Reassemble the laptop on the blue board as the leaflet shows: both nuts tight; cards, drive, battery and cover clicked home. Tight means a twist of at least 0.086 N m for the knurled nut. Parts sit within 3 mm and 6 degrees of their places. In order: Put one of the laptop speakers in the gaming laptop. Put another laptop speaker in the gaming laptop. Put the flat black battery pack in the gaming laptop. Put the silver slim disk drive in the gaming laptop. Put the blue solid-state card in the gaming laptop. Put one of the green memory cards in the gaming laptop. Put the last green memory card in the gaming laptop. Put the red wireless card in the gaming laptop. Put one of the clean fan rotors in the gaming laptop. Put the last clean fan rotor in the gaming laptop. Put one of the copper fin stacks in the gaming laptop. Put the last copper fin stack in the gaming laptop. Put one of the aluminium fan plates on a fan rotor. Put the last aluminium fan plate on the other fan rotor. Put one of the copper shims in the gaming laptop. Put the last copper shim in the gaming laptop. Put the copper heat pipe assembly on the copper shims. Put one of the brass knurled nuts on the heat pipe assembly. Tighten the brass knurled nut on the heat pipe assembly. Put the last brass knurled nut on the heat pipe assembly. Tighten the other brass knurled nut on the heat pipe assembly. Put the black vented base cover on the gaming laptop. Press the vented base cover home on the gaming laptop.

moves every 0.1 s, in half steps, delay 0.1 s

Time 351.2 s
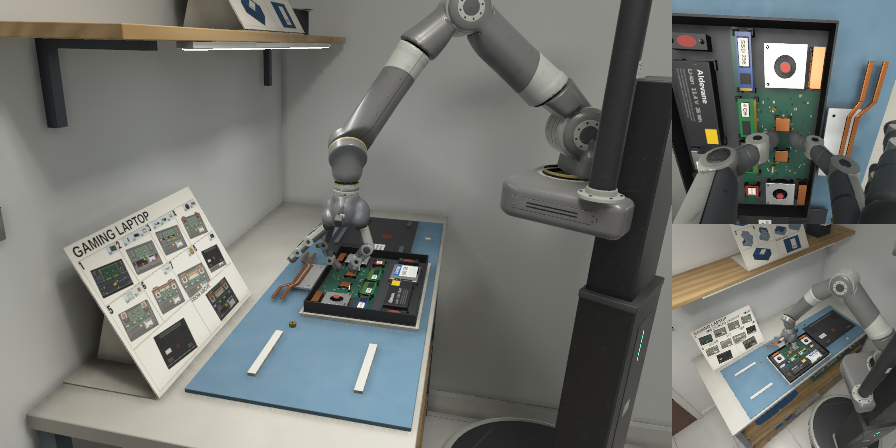C519 R511626553501600500403501525021t500477677i530622659m500521680r470622659e573481566

Rt500438501i500471518m500559501r500471518
Rt500442495i500473515m500551496r500474515
Rm500537494r500484508
Rt500479494m500519495
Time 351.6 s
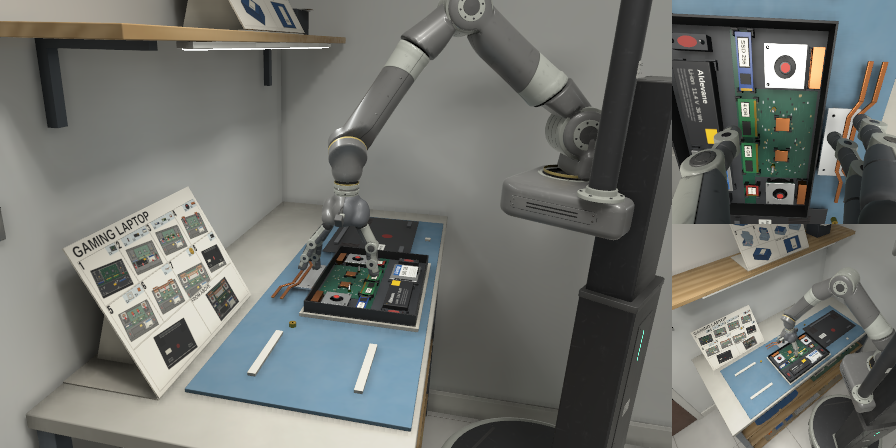C519 R511626553501600500403501525143t500416679i530593677m500582681r470594677e573481566

hold
hold
R491500507t500506499i500491500m500492499r500491500
R481500514t500511499i500488500m500488500r500487500
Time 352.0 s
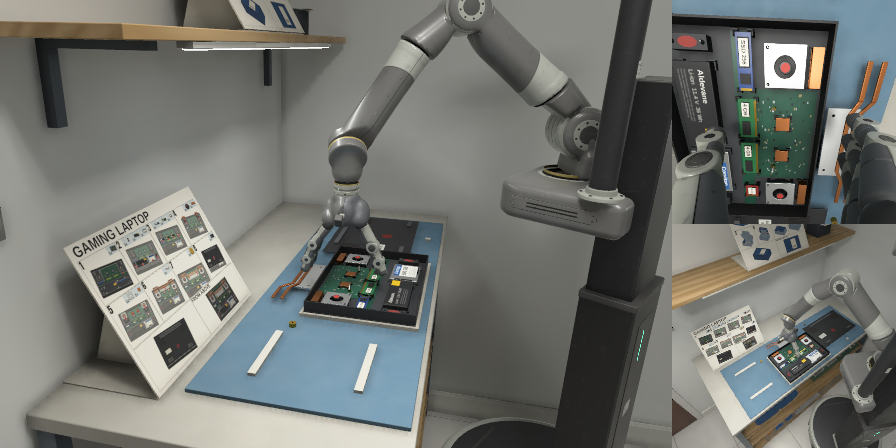C519 R511626554501600500403501525153t500410677i530589678m500589679r470589679e573481566

R477500515499498498500i500489500m500489500
R479500514t500508498i500489499m500489499r500490499
R474500518499500498500t500507499i500489499m500489499r500489499
R465500523499500498500t500507500i500489500m500489500r500489500
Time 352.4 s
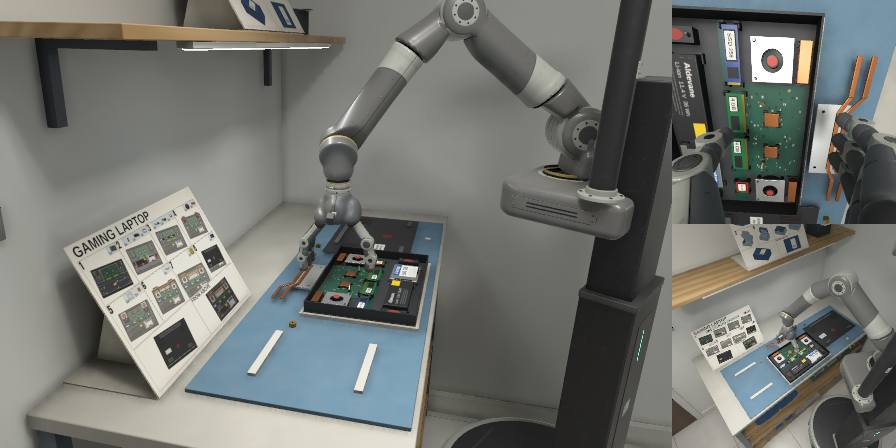C519 R506626557502600499403502524127t500422676i530573678m500572678r470573678e570484569

R460500526499500498500t500507500i500488500m500488500r500488500
R460500526499500498500t500507500i500487500m500487500r500487500
R461500524499500498500t500508500i500488500m500488500r500488500
R465500523499500498500t500509500i500488500m500488500r500488500
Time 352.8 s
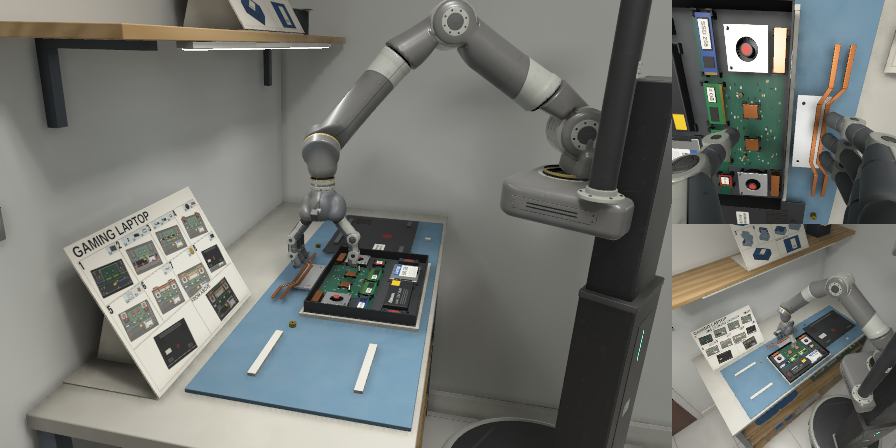C519 R497626563504600499403504524105t500430676i530558678m500558678r470559678e566490572

R465502523499498498500t500509500i500488500m500488500r500488500
R467502522499498498500t500510500i500488500m500488500r500488500
R472504518t500510500i500488500m500488500r500488500
R477506515500500500500t500511500i500488500m500488500r500488500
